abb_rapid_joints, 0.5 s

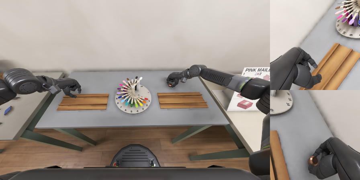R joints 85 53 -101 78 104 -37 -24, 570 -284 866, 0 0 -100, 76 65 0, 11, tips 15 28 124, 15 65 125, 7 44 67, -10 40 59, -21 40 54. L joints 101 88 -103 124 76 -52 21, 401 335 974, 0 0 -100, -94 34 0, 9, tips 15 -30 124, 15 -64 126, 7 -43 74, -10 -40 66, -21 -39 59. Torso joints 304. Base. Head 0 49. Camera 85 0 1390, 64 0 -77, 0 -100 0
T_ROB_R: MoveAbsJ [84.7,52.6,-101.5,78.0,104.0,-37.0,-23.8], vmax, fine, tool0;
T_ROB_R: g_MoveTo 11.1;
T_ROB_R: Set_thumb [14.6,28.4,124.2];
T_ROB_R: Set_index [15.1,65.4,125.1];
T_ROB_R: Set_middle [6.6,43.7,66.8];
T_ROB_R: Set_ring [-9.9,40.1,59.3];
T_ROB_R: Set_little [-21.4,39.8,54.1];
T_ROB_L: MoveAbsJ [101.4,87.6,-102.8,124.3,75.8,-51.9,21.4], vmax, fine, tool0;
T_ROB_L: g_MoveTo 8.9;
T_ROB_L: Set_thumb [15.0,-29.6,124.3];
T_ROB_L: Set_index [15.2,-63.8,125.6];
T_ROB_L: Set_middle [6.6,-43.3,73.8];
T_ROB_L: Set_ring [-9.8,-40.3,65.7];
T_ROB_L: Set_little [-21.4,-38.9,59.1];
Set_torso [304.3];
Set_base [0.0,0.0,0.0];
Set_head [-0.2,48.6];

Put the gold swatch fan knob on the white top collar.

T_ROB_R: MoveAbsJ [91.2,53.3,-98.7,78.9,110.3,-47.7,-32.0], vmax, fine, tool0;
T_ROB_R: g_MoveTo 0.0;
T_ROB_R: Set_thumb [15.8,40.0,121.3];
T_ROB_R: Set_index [16.6,54.6,122.3];
T_ROB_R: Set_middle [6.6,44.2,63.5];
T_ROB_R: Set_ring [-9.8,41.7,56.6];
T_ROB_R: Set_little [-21.7,41.6,50.7];
T_ROB_L: MoveAbsJ [101.2,87.6,-103.0,124.3,75.6,-51.6,21.4], vmax, fine, tool0;
T_ROB_L: g_MoveTo 9.1;
T_ROB_L: Set_thumb [14.3,-30.1,124.3];
T_ROB_L: Set_index [15.0,-63.7,125.6];
T_ROB_L: Set_middle [6.5,-43.3,73.9];
T_ROB_L: Set_ring [-9.7,-40.3,65.2];
T_ROB_L: Set_little [-21.3,-39.0,59.1];
Set_torso [305.8];
Set_base [0.0,-0.1,0.0];
Set_head [-0.1,48.5];
